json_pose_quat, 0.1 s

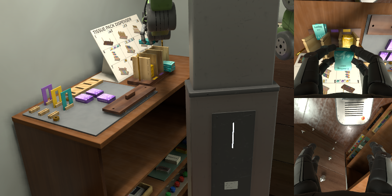R 261 -143 150, 0 0 -100, 0 100 0, 126, tips 18 -74 147, 18 74 147, -18 74 147, -18 -74 147. L 553 229 213, 4 8 -100, -83 56 1, 33, tips 18 25 146, 18 -24 146, -18 -26 147, -18 27 147. Base. Camera -1165 266 672, 91 0 -41, -3 -100 -7
{"right": {"position": [0.261, -0.143, 0.150], "rotation": [0.001, 0.001, 1.000, -0.001], "gripper": 0.126, "thumb": [0.018, -0.074, 0.147], "index": [0.018, 0.074, 0.147], "middle": [-0.018, 0.074, 0.147], "ring": [-0.018, -0.074, 0.147]}, "left": {"position": [0.553, 0.229, 0.213], "rotation": [0.036, -0.467, 0.883, 0.025], "gripper": 0.033, "thumb": [0.018, 0.025, 0.146], "index": [0.018, -0.024, 0.146], "middle": [-0.018, -0.026, 0.147], "ring": [-0.018, 0.027, 0.147]}, "base": [0.000, 0.000, 0.000]}

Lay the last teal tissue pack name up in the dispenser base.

{"left": {"position": [0.583, 0.183, 0.205], "rotation": [0.037, -0.475, 0.879, 0.021], "gripper": 0.031, "thumb": [0.018, 0.024, 0.146], "middle": [-0.018, -0.023, 0.146], "ring": [-0.018, 0.024, 0.147]}}
